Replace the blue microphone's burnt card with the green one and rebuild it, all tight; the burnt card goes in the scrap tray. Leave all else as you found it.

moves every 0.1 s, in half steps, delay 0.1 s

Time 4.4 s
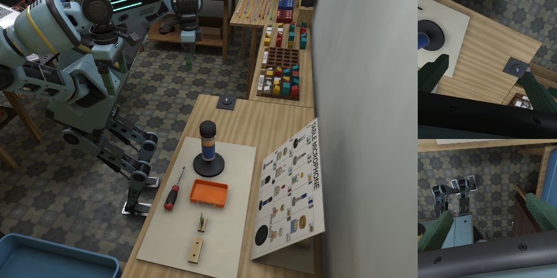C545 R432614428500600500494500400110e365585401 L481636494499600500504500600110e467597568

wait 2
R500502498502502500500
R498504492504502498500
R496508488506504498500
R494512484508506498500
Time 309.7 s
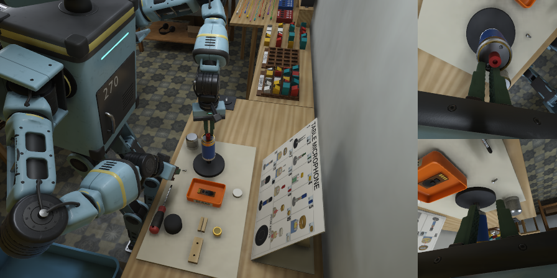C545 R469691407533577555413501550027e419618314 L499679439499600500401499488008e500577500

L500502500500502500500
L500500502
L500500502500502500500
hold
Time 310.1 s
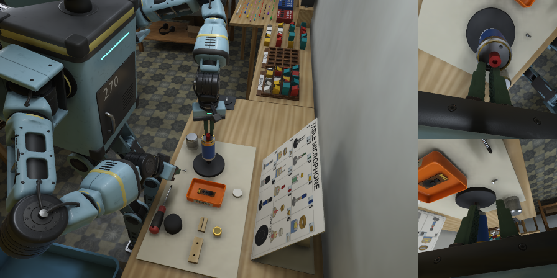C545 R469691407533577555413501550027e419618314 L499679439499600500401499489008e500577500

L500502502
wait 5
L500500502500500500507
hold
hold
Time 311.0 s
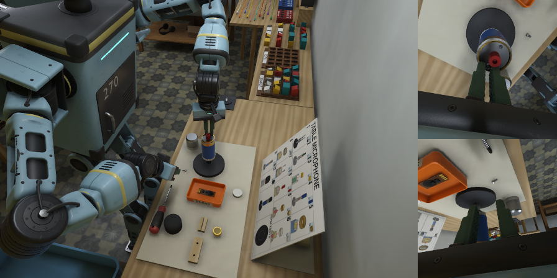C545 R469691407533577555413501550027e419618314 L499679439499600500401499490013e500577501

hold
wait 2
L500482500
L500468500500496500540
L502472498500474500540
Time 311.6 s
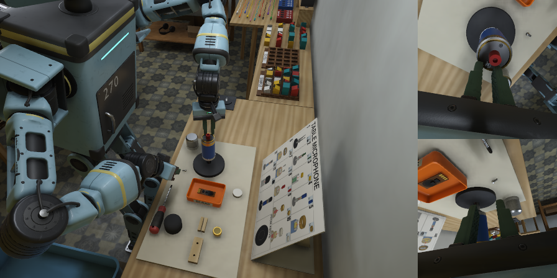C545 R469691407533577555413501550027e419618314 L499677439500600500401499489016e500575502

L502488494502448500540
L502498488502428500532e490484476
L502500484500418500500e488484472
L504500484500416500500
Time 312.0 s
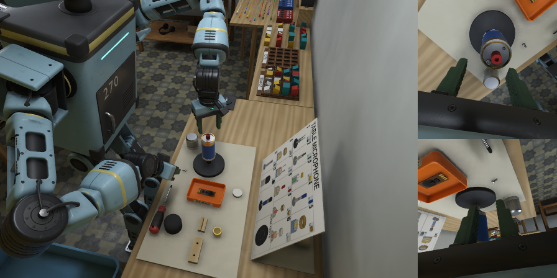C545 R469691407533577555413501550027e419618314 L499674437500600500414500449070e498571498

L504502486500416500500e498502486
L502504486500416500500e502510490
L502506488500420500500e498502484
L502512492500448500500e498504486
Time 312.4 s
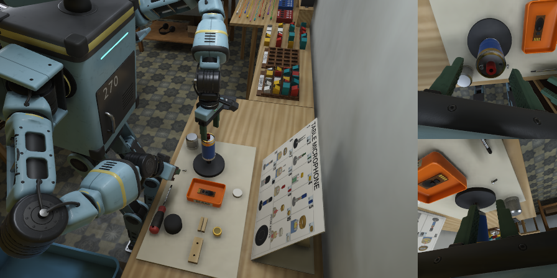C545 R468691407533577555413501550027e419618314 L500675434500600500455500411070e498572495

L502518494500476500500e504516494
L502514498e504514498
L500506500e502506500
hold
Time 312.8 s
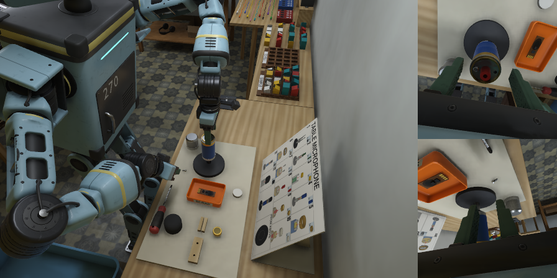C545 R469691407533577555413501550027e419618314 L500678433500600501479501402070e498574493

hold
L490514502500500500497
L484526502e506520498
L488532502e510534504
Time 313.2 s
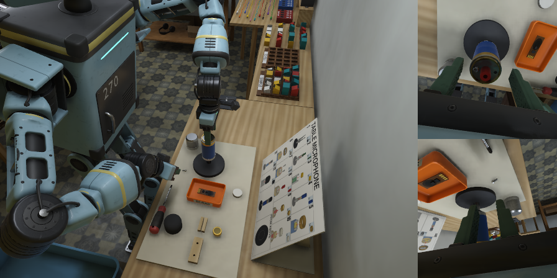C545 R469691407533577555413501550027e419618314 L500679433500600500479501402070e498575493

L494530502500500500497e508530502
L498524500
L498518500
hold
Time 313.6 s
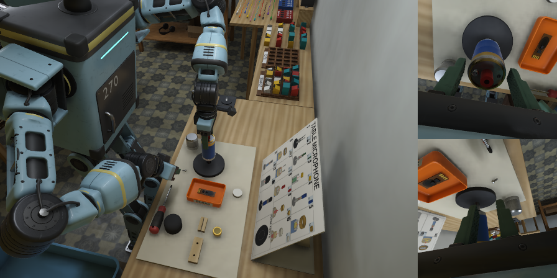C545 R469691407533577555413501550027e419618314 L498685434500600501479501402064e499581493

L500502500
L500502500500500500497
hold
L500500500500500500497
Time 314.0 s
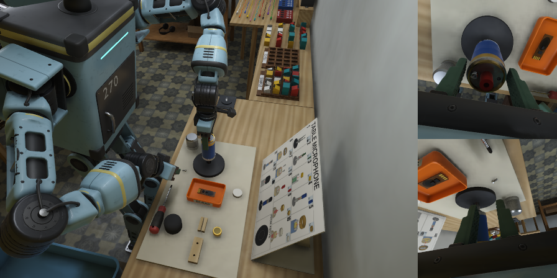C545 R469691407533577555413501550027e419618314 L498686434500600501479501402061e499581493

hold
L500500500500500500497
hold
L500500500500500500497
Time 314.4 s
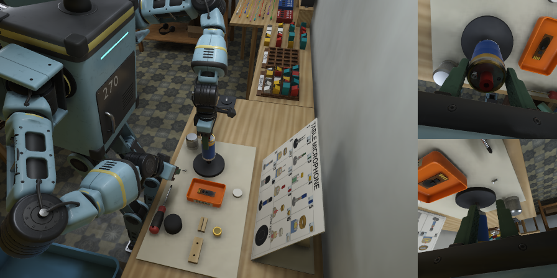C545 R469691407533577555413501550027e419618314 L498686434500600501479501402055e499581493

hold
L500500500500500500497
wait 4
L502500500500502500500
hold
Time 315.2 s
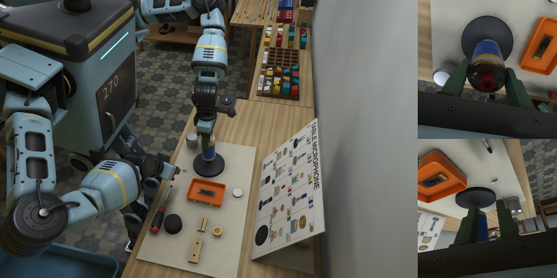C545 R469691407533577555413501550027e419618314 L498686434500600501478501402052e500581493

hold
hold
L500500500500500500514
hold
hold
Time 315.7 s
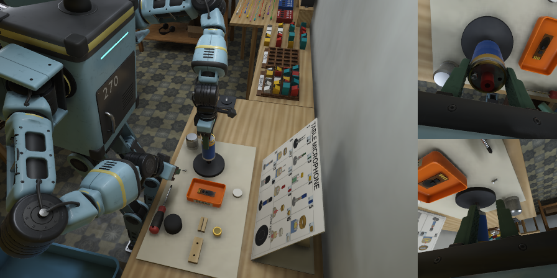C545 R469691407533577555413501550027e419618314 L498686434500600501478501402065e500581493

hold
L500486500
L500462500
L502440504498502500500
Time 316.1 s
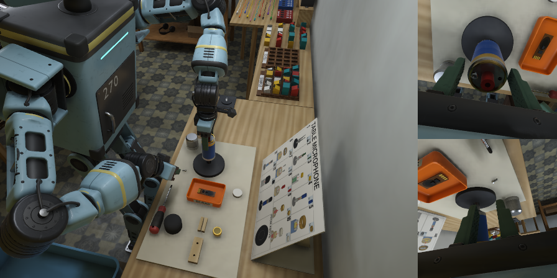C545 R469691407533577555413501550027e419618314 L498684434500600501478501402066e499579494

L504432512496504502500
R498502502494488496500 L512434530490510506500
R496504508486466492500 L522444554482520510500
R496506512478450488500 L528450572474526514497
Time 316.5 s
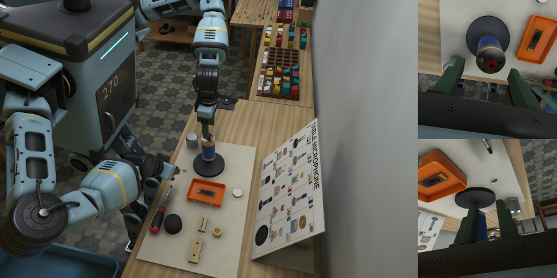C545 R468691407532578554412503547027e420617314 L499671437498600497474496403066e499573503

R496508512476444488500 L532452580472528516500
R494508510476444488500 L532450584472528516497
R494508508476444486500 L530448582470528516500
R494508510476444486500e554480530 L530448582470530516497
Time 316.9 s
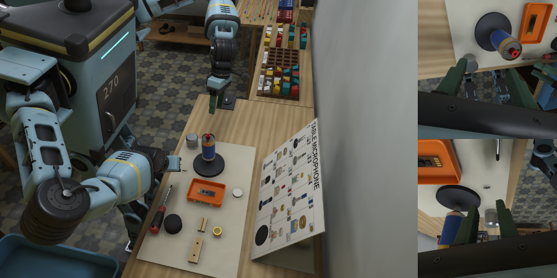C545 R467693410517585550402519501027e435609320 L506658456482595475455470416060e496579543

R496508508474444486500e546492530 L530450584472530514500
R498508508476444486500e542496530 L526456574476526514497
R498506508476444488500e548488536 L518466554482520510500
R496508508476444488500e552480542 L510482530490512506497
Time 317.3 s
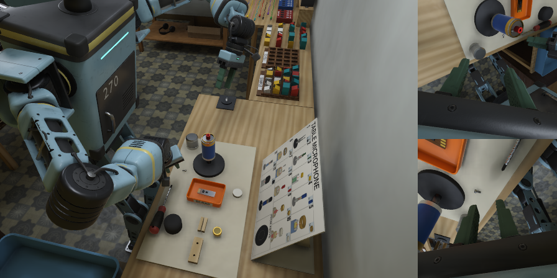C545 R466694412509591540411525462027e442608325 L512648471468587462445450433054e491585557

R498506508476444486500e544490540 L504492512
R500508506476446486500e538500536 L502498502500502502497
R500508506476446486500e542496542 L500502498500500500500
R502506506476444486500 L500500498500500500497
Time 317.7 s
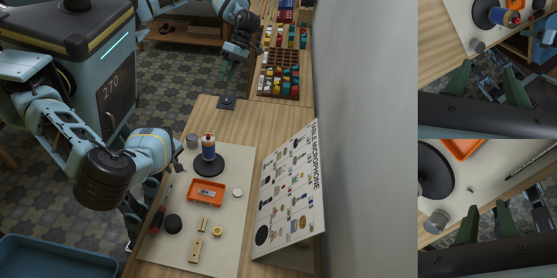C545 R465696414505597523443522421027e454605336 L513646475463584460443445438048e489586559

R502504506474444486500
R502506506474444486500e534494550 L500500500500500500497
R504506506476446488500e528506542
R506510514480458492500 L500502500500500500497
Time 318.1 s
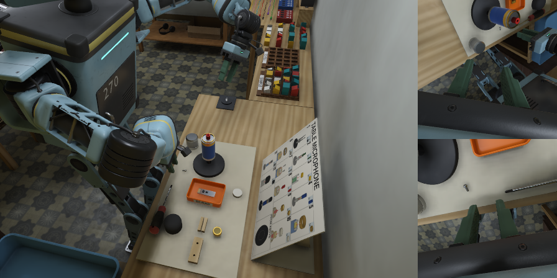C545 R466698415510599507484509402027e462604346 L513646475463584460443445439042e489586559

R506520526488480500500
R512526536494502510500 L500498500500500500497
R516538540498522518500
R518542536500524516500 L500500500500500500497
